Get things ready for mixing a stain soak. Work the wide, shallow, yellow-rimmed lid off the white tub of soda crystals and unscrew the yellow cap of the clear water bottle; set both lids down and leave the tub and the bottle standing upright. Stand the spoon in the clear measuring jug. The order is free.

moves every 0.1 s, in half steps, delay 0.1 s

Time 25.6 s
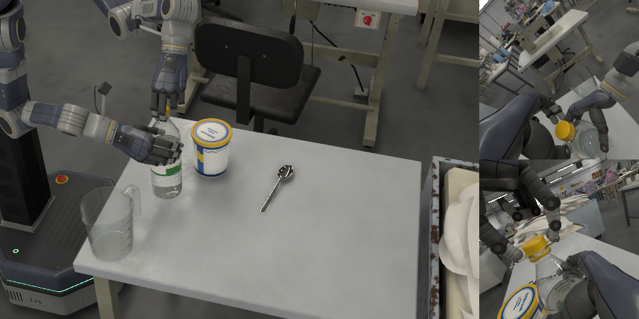C542 R465759557574544551560491420066t514502624i520583625m503584625r487587621l473584610e358776597 L463733555500600500521500598037t515480624i524427625m506427625r490459566l479461560e432720635

hold
Lt500498500i499503500m500502500
Lt500496500i499505500m500505500
Lt500496500i500505500
Lt500496500i500505500m500505500
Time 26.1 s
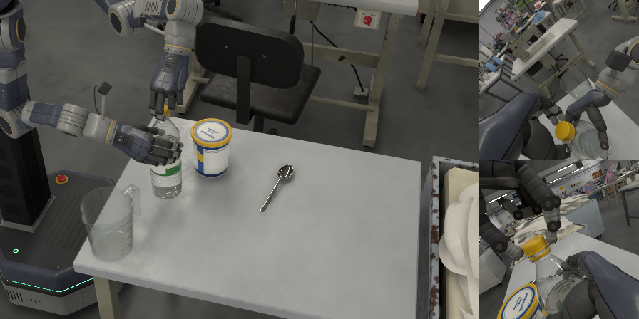C542 R465759557574544551560491420066t514502624i520583625m503584625r487587622l473584610e358776597 L462733555500600500526500596031t515477624i523431625m506430625r490459566l479461560e433717634

Lt500497500i500505500m500505500
Lt500501500i500501500m500505500
Lm500505500
Li500499499m500502500
Lt501492499i499505499m500502499l500500499
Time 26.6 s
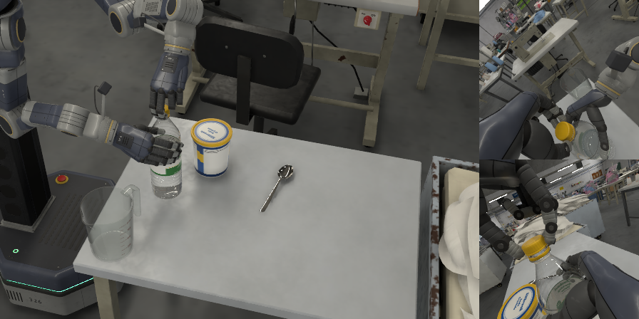C542 R465759557574544551560491420066t514502624i520583625m503584625r487587622l473584610e358776597 L462733555500600500526500596027t515477624i524433626m506436626r490459566l479461560e433717634

Lt501485497i499508498m500505497r500500497l501500497
Rt501529499l500496501 L497498503500496500500t501488498i499507499m500504498
L498498504500468500500t501487497i499508498m500506498r500500497l501499497
L497498505500430500500t502485496i499509498r500500497l501500498
L495498507500410497500t502484495i499510497m499507497l500500498
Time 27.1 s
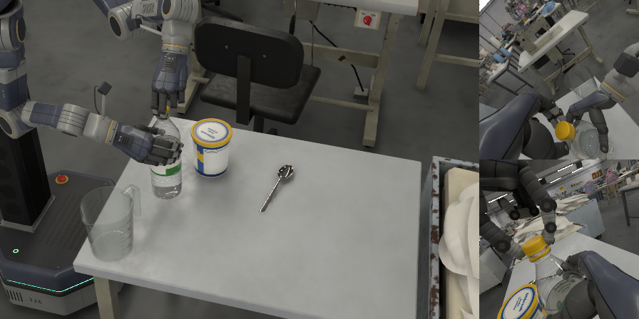C542 R465759557574544551560491420066t514502624i520583625m503584625r487587622l472583610e358776597 L463733555499600500508500600024t514474624i524434625m507436625r490459562l479460556e432720635

L495498507502408499500t503482495i498511497m499508497r500500497l500500498
L495498504500408500500t504480494i498512496m499509496l500500498
L495498504500406500500t504479494m500510496r500499497l500499498
L495498504500406500500m500509496l500499498
L495498504502406499500r500499498
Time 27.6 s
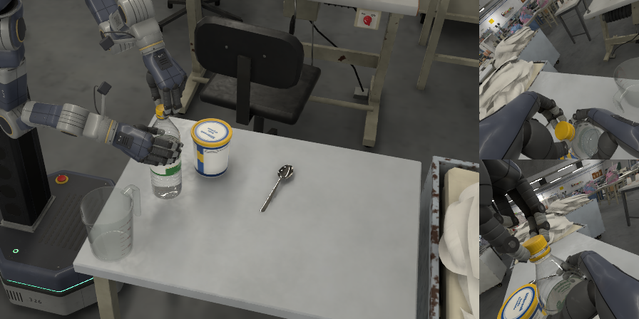C542 R465759557574544551560491420066t514502624i520583625m503584625r487587622l472583610e358776597 L462733556499600500428500569022t513473624i524435625m506437624r490459558l479460553e425730634

L495498504502406499500
L494496502500410500500t504479494i498512497m500508497r499499499l500499499
L494492502500440500500
L495486504502476499500
L498488504t504481494r500499499
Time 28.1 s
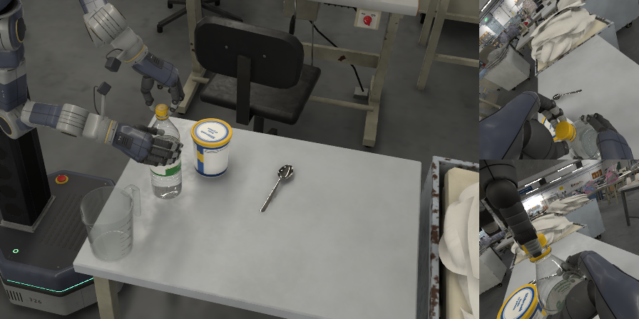C542 R465759557574544551560491420066t514502624i520583625m503584625r487587622l472583610e358776597 L461732556500600499400500504022t515473624i524434626m506437624r490458557l478458551e417719625

Lt503486496i498510497m500505498
hold
hold
L507478517500502500500t501485496
Rl501497500 L522466534500504500500
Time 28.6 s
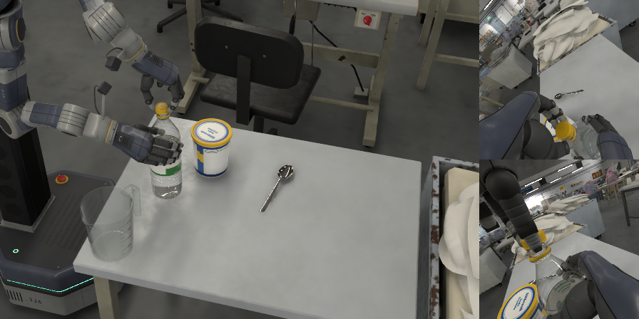C542 R465759557574544551560491420066t514502624i520583625m503584625r487587622l472583610e358776597 L462731556500600500400500504023t516474624i524434626m506437624r490457556l478458551e417717624

L536500551500508500500
R497492503 L544548560500512500500
R497482503 L544572562500514500500t501483495i499511496
R500466500 L538574562500514500500t502481495i499512497m499506498
R509456486 L524578561500512500500t502478493i498513496m499508497
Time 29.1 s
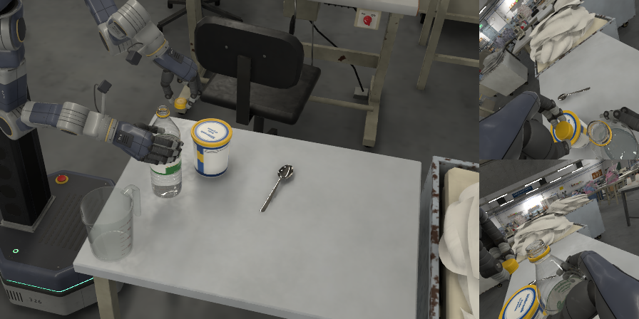C542 R465757557574544551560491420066t513502624i520583625m503584625r487587622l472584610e358776596 L473739570501600500401501514023t515474624i524435625m506437624r490457556l478458551e424731633

R522454470 L512582562501512502500t503479494
R536466456 L496582559500512500500
R546482449e513478387 L479582558500512500500t502486497i499510497m500504499
R549490444e518474402 L464580556500512500500
R548492442e523472416 L454578554500512500500
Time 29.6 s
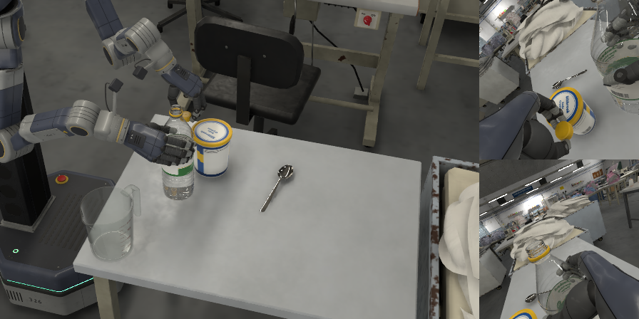C542 R475750546574544551560491421066t514502624i520583625m503584625r487587622l472584610e360774569 L473762586500600500403500525023t515474624i524434625m506437625r490457556l478458551e422754651

R548492442e526470427 L446576550501514502500t502485496i498510497
R549492444e530468434 L445576546500514500500
R549494444e534466441 L451578541500512500500
R549494441e536464447 L458578534500510500500
R549496441e537462451 L472570522500506500500
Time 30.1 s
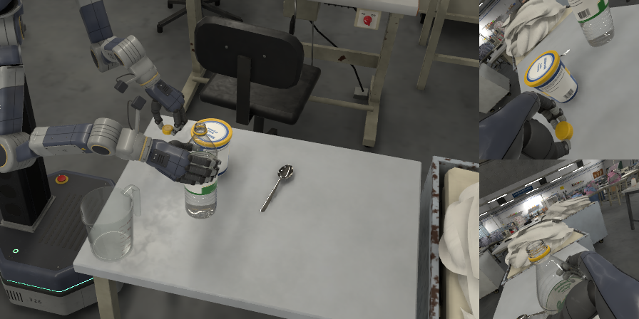C542 R490749531574544551561491421066t513502624i520583625m503584625r487587622l472584610e368765549 L459784598500600500407500537023t515474624i524434625m506437625r490457556l478458551e408770670

R548498442e538462459 L486556512
R545506445e538464467 L497540505
R539516450e536470477 L498528504500502500500
R522524470t503529499l500495501e522486492 L497514503
R504526489e507500505 L497502503
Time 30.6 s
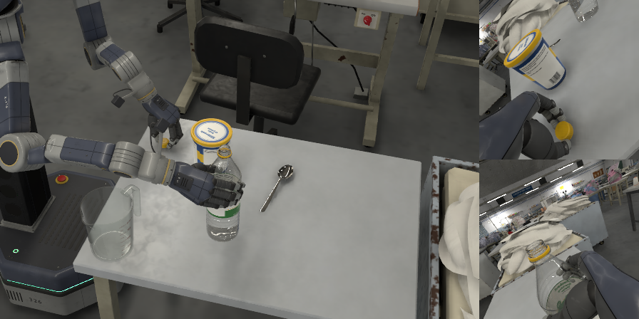C542 R503753516574544551560491421066t513502624i520583625m503584625r487587622l472584610e378756539 L457797600500600500408500540023t515474624i524434625m506437625r490457556l478458551e401774678

R496522498e501506507
R496516501e500504506
R496506501l501497500e501502502
Re502498499
hold
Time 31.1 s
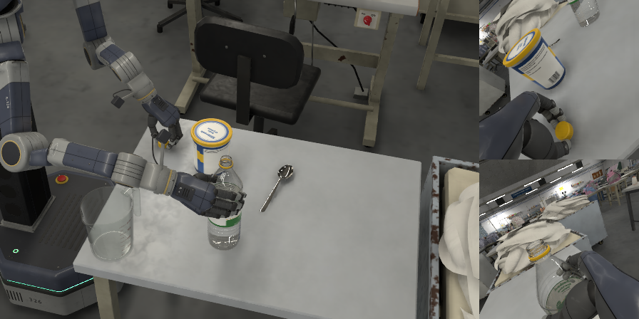C542 R503759515574544551560491420066t515502624i520583625m503584625r487586622l472583610e379757540 L456797600500600500408500540023t515474624i524434625m506437625r490457556l478458551e401774678

R497496503
hold
hold
Rl500496501 L498498501
L500498500
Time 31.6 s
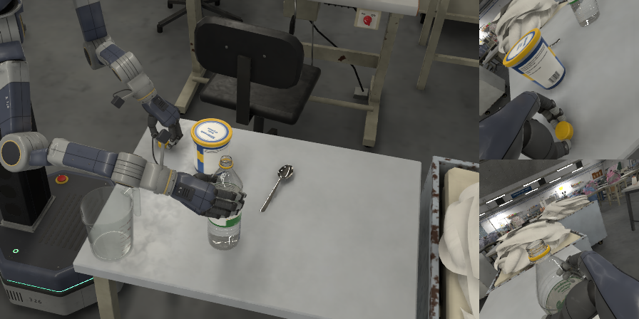C542 R504759515574544551560491420066t515502624i520583625m503584625r487586622l472583610e379757540 L456797600500600500408500540023t515474624i524434625m506437625r490457556l478458551e401774678

hold
hold
hold
R497494503t500529499l501497500
hold
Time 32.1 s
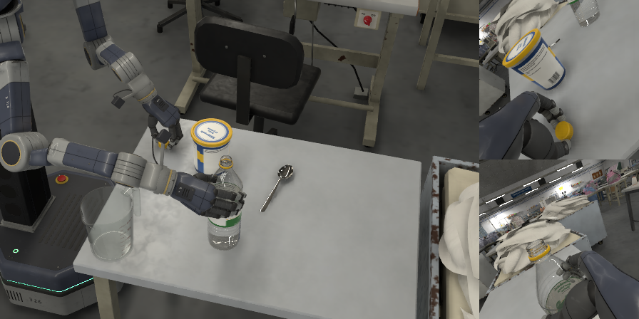C542 R503759515574544551560491420066t515502624i520583625m503584625r487586622l472583610e379757540 L457797600500600500408500540023t515474624i524434625m506437625r490457556l478458551e401774678

hold
hold
R497496503t500518500i500490500m500494499r501496500l500497500 Lt501491498i499506498m500502499
Rt500503500i500498500m500499500r500499500l500499500 Lt500498500i500501500m500501500
Rt500499500i500501500m500501500r500501500l500501500 Lt500501500i500499500m500499500
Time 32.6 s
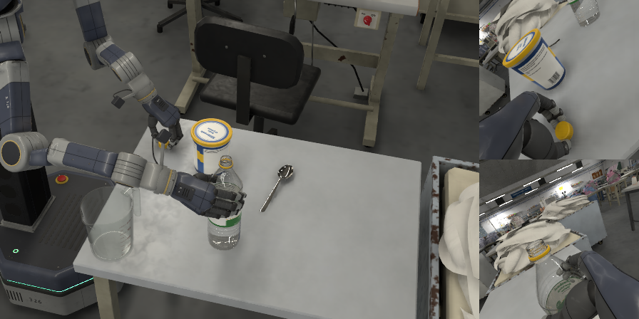C542 R503759515574544551560491420067t514502624i520584625m503584625r487587622l472583609e379757540 L457797600500600500408500540024t514474624i524434625m506437625r490457556l478458551e401774678

Rt500498500i500502500m500503500r500503500l500503500 Lt500502500i500498500m500498500
Rt500498501i500503500m500504500r500504500 Lt500503500i500496500m500496500
Rt501495501i500508500m500509500r500508500l500508499 Lt500506500i500494500m500491500r500501501l500501501
Rt501487498i501516500m500517500r500514500l500516494 Lt501513500i500487500m500484500r500503503l500500503
Rt501478491i501526494m501521497r500521497l500518492 Lt501510500r500502506l500501503
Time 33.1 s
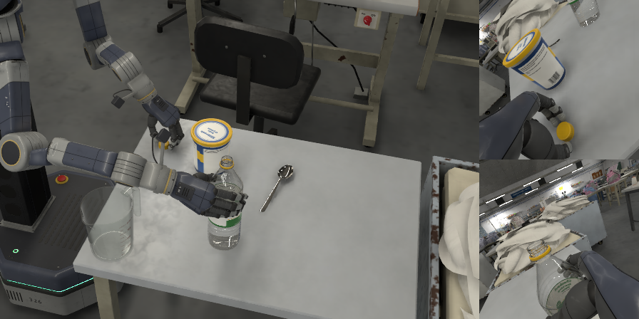C542 R503758515574544551560491420083t514494625i520592625m503592626r487594622l472591608e379757540 L457797600500600500408500540036t514480624i524428626m506429625r490458557l478459552e401774678

R500500503t501479489i501517495m501517496r501516496 Lr500501504l501502506
Rt500492495l500507495 Lr500500503
Rt502504502i500502498m500503499l500505497 Lr500500502l500500503
Rt499507504 Lr500500502l500500502
Rt500505503 Lr500500502
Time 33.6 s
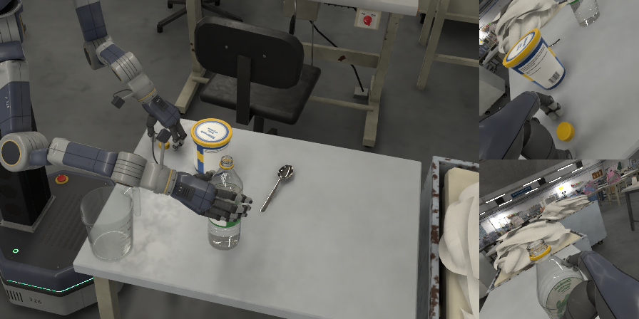C542 R503759515574544550560491420096t516478618i520608623m504612622r488613618l472609599e379756540 L457797600500600500408500540055t515489624i524419626m506419625r490460563l478460558e401774678

Rt501502501 Lr500500502
Rt500501500 Lr500500502
Lr500500502
hold
hold
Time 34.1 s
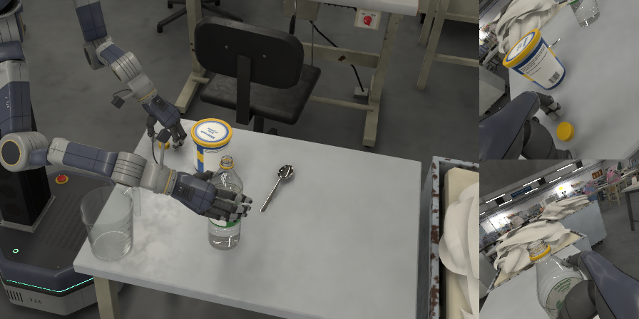C542 R503759515574544550560491420096t516482620i520608623m504612622r488613618l472610599e379756540 L457797600500600500408500540055t515489624i524419626m506418625r490460566l478461559e401774678

R464484481t500496498i500505496m500505497r500505497l500505496 L500460503496498501500
R430468460t502488493i501515490m500510492r500508495l499511490 L501426507491498502500t500504500i500496500m501496500
R420454461493494501500t499488493m500510492r500508494 L507438523483498505500t500512500i500487500m501487500
R426446477484486506500i500510493m500507495r500508494l499505495 L516464539473496508500t500517500i500480500m500480500
R434442497478482511500t499497497i500504497 L524482551467494511500t500519499i500481499m500480500
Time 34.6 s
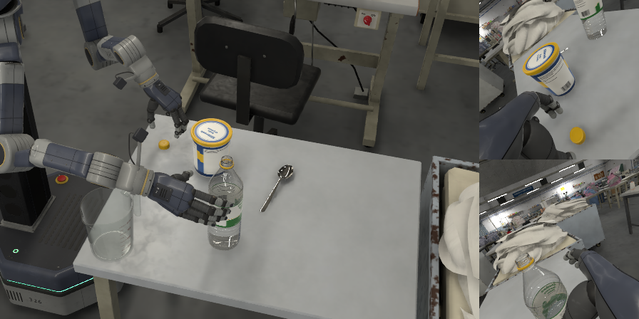C542 R490752508572547551562488422096t516471614i521622614m504622615r488621612l471619590e372757539 L458785603497599490408502538071t515496625i524409626m507410626r490460566l478461559e402774677

R437446516474480512500r500503498e465476472 L525488555467492511500
R441454539474478512500e465480478 L525492555467492511500
R448462556474478512500e471486485 L523494554467494508500
R457472569474478512500e478490490 L528494550467494508500
R467480577474476512500e485492492 L535492546467494511500
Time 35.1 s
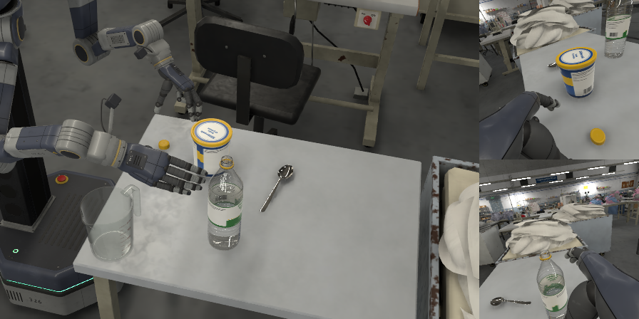C542 R473740516556567549577479440096t515469612i521624612m504624614r488625610l471619590e363753533 L465782616490590459405504531096t515512623i524396625m506394626r490460566l478461559e392776687

R480492584474476512500e493490492 L542492535467494511500
R493502586474478512500e503490492 L547494523468494509500
R509512586474478512500e518488490 L549494508467494508500
R523520584475478511500e531484486 L550494496465492509500
R529524581476478513500 L548494485465492509500
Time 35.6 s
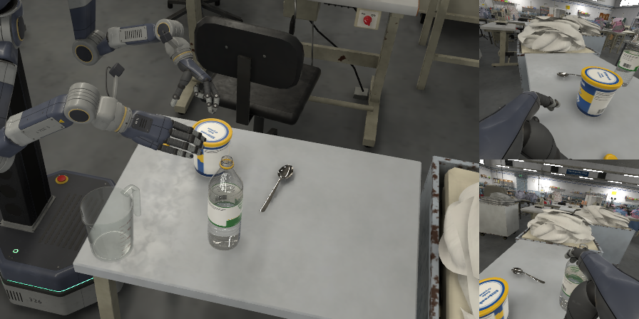C542 R470741538538584539590476464096t515469612i521624612m504624614r488625610l471619590e362750531 L477780621486571431403504524096t515512623i524396625m506393626r490460566l478461559e391776688

R532524579474478512500 L544496477468494509500
R533522580472478511500 L541496474468494509500
R534520582474480512500 L539500471465492509500
R536518580475480511500e570462492 L535504467465492509500
R536518580475480511500e574460496 L530508461470494508500
